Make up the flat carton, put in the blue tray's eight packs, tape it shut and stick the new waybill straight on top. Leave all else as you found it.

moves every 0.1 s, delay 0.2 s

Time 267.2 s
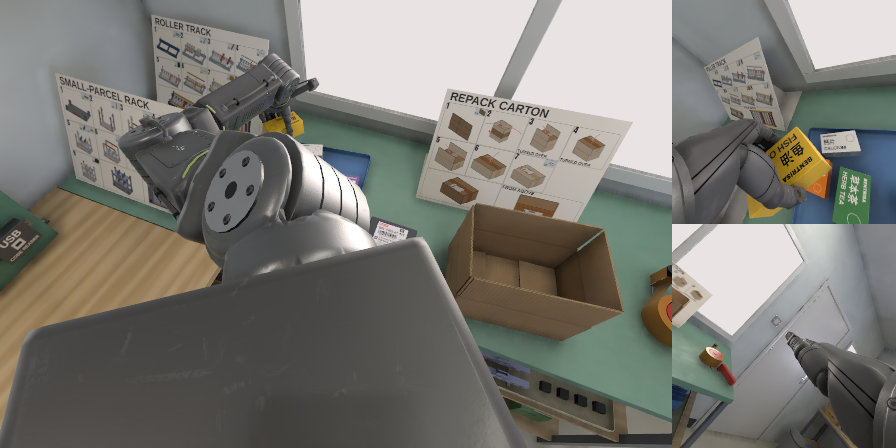C557 R625619180546577544556436552025t547587563i522621582m504629585r485622582l466604571e535569114 L463640419513599492551487415045t513491604i518434605m503434605r490434602l477435592e436581335 E575557

Lt500478496
Lt500478497m501508499
hold
hold
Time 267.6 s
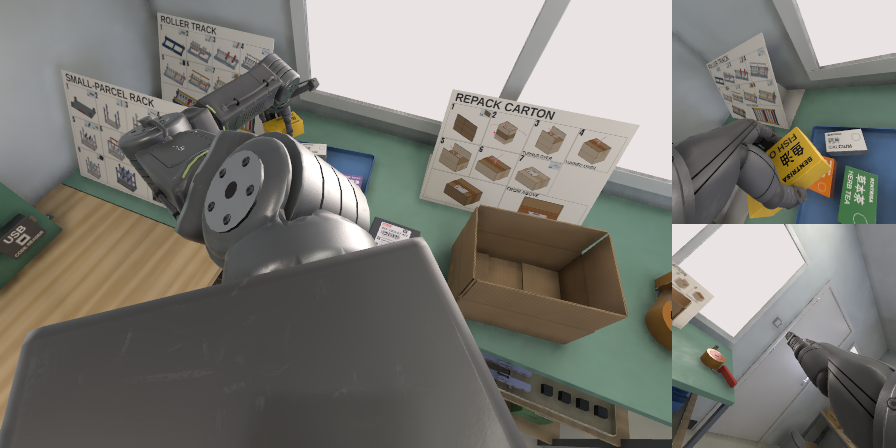C557 R625618179547577544556436552025t547587563i522621582m504629585r485622582l466604571e535569113 L463640419513599492550486415045t513491604i518434605m503434605r490434602l477435592e436581334 E575557

hold
hold
L521500487501514498500t500477496e497511489
L543500474502527496500e494519479
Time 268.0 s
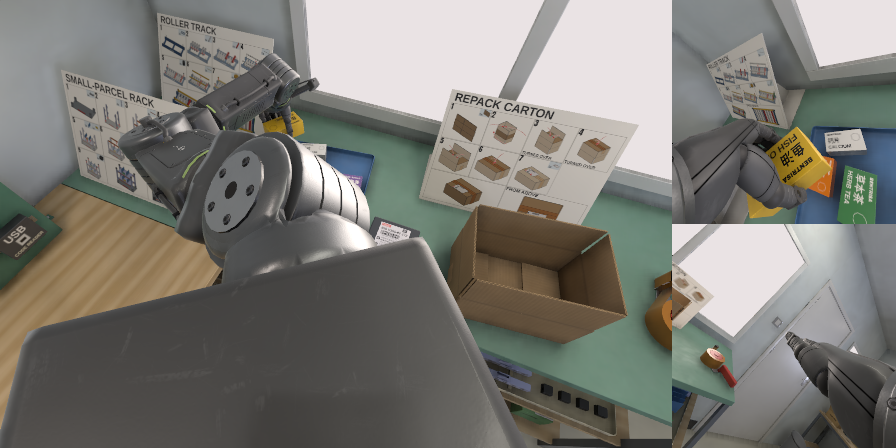C557 R625618180547577544556436552025t547587563i522621582m504629585r485622582l466604571e535569113 L463640419513599492550486415045t513491604i518434605m504434606r490434602l477435592e436581335 E575557

L562500462504538494500e494527472
L569498458505541493500e495523474
L571496457506542491500e495515479
L572494458507541491500t500476496m500508498e495507486
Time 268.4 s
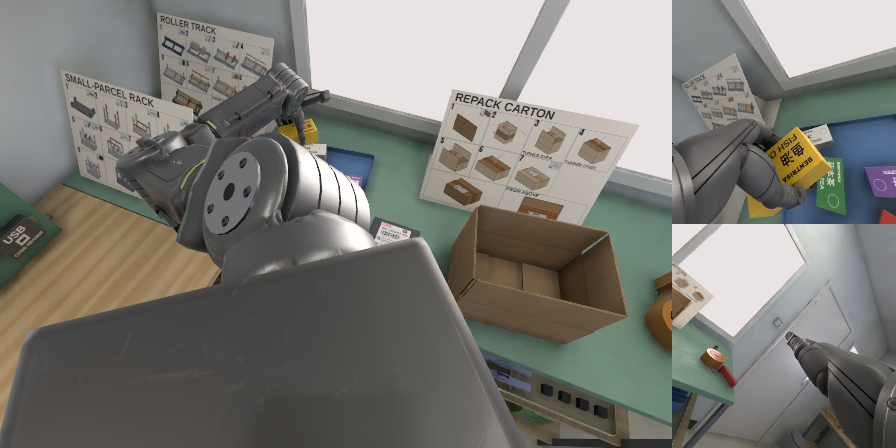C557 R625618180547577544556436552025t547587563i522621582m504629585r485622582l466604571e535569113 L478641410514599491520488403045t513491604i518434605m504434606r490434602l477435592e435587328 E575557

L571492458508540490500
L571490458509538490500
L570487457510536491500
L570485456511534491500
